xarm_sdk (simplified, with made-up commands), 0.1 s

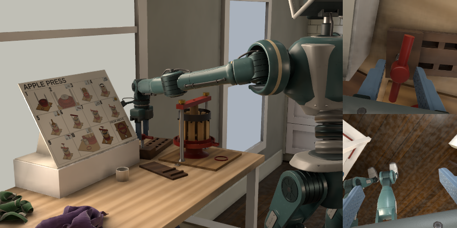R 370 -295 275, 1 1 -100, 0 -100 -1, 110. L 539 498 94, -1 -1 -100, 67 -74 0, 42. Base. Camera -1296 1006 601, 92 -32 -21, -33 -94 0
right.set_servo_cartesian([370.4, -294.7, 275.2, -179.6, -0.3, 0.0])
right.set_gripper_position(850)
left.set_servo_cartesian([539.1, 497.9, 94.5, -179.9, 0.7, 42.4])
left.set_gripper_position(325)
base.move(0.0, 0.0, 0.0)

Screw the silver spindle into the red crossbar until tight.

right.set_servo_cartesian([370.4, -294.8, 275.4, -179.6, -0.3, 0.0])
left.set_gripper_position(15)
base.move(0.0, 0.1, 0.0)
